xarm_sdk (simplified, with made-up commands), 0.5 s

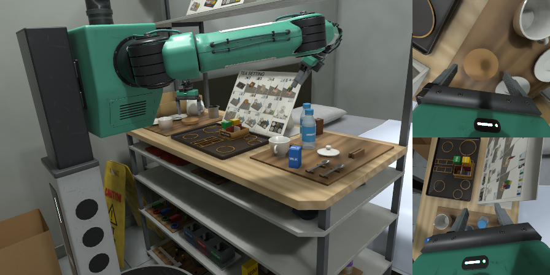R 732 -219 239, -14 52 -84, 97 25 0, 62. L 589 362 71, 0 0 -100, -45 89 0, 110. Base. Camera -306 -942 427, 58 76 -30, 78 -63 -8
right.set_servo_cartesian([731.6, -219.0, 238.7, -179.8, -32.4, 104.5])
right.set_gripper_position(483)
left.set_servo_cartesian([589.2, 361.8, 71.0, -179.8, 0.2, -153.0])
left.set_gripper_position(850)
base.move(0.0, 0.0, 0.0)

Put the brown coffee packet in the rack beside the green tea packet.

right.set_servo_cartesian([799.3, -257.7, 166.5, -180.6, -40.7, 86.0])
left.set_servo_cartesian([589.1, 361.8, 70.7, -179.8, 0.1, -153.0])
base.move(0.1, 0.0, 0.0)
